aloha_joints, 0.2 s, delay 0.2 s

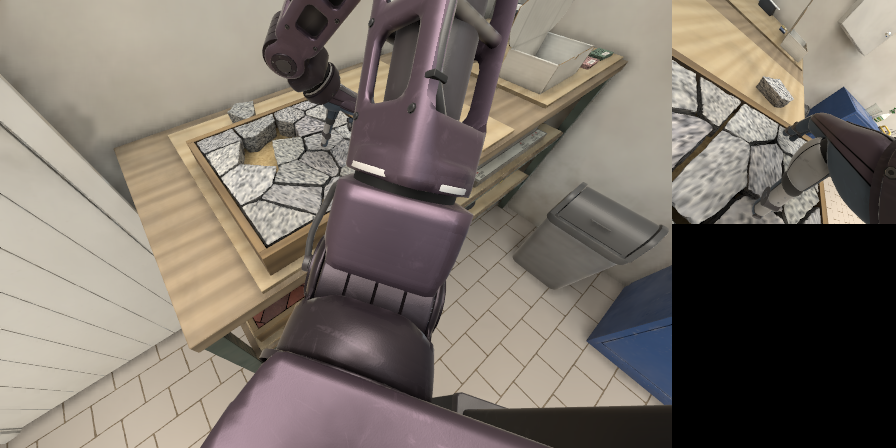R joints 3 141 -45 118 106 -72 141, 188 -514 105, -3 2 -100, -78 -63 1, 81, tips 13 -11 103, 20 88 105, 5 89 106, -8 35 52, -18 33 47. Torso joints 575. Base. Head -72 54. Camera 72 -73 427, 18 -56 -81, -95 -30 0
[0.057, 2.467, -0.781, 2.056, 1.843, -1.253, 2.463, 1.00, 0.013, -0.011, 0.103, 0.020, 0.088, 0.105, 0.005, 0.089, 0.106, -0.008, 0.035, 0.052, -0.018, 0.033, 0.047, 0.575, 0.000, 0.000, 0.000, -1.261, 0.941]

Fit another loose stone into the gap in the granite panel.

[0.052, 2.411, -0.669, 2.019, 1.630, -1.166, 2.185, 1.00, 0.012, -0.011, 0.103, 0.020, 0.089, 0.105, 0.005, 0.090, 0.106, -0.008, 0.035, 0.054, -0.018, 0.033, 0.048, 0.575, 0.000, 0.000, 0.000, -1.260, 0.941]
